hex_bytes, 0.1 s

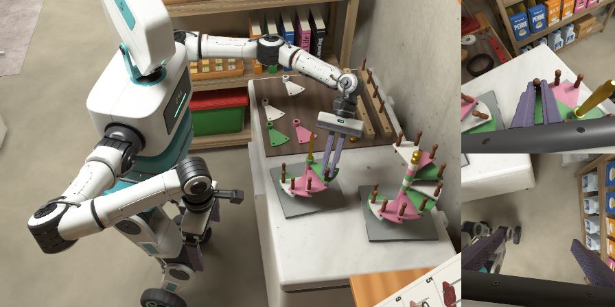R -119 994 581, 0 100 0, -26 0 -97, 128. L 215 1080 846, -28 69 -67, -93 -2 37, 11. Base. Camera 1248, -5 76 65, 100 6 0

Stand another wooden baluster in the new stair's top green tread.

8008008008008008000007F7800800800800800EEE800800800
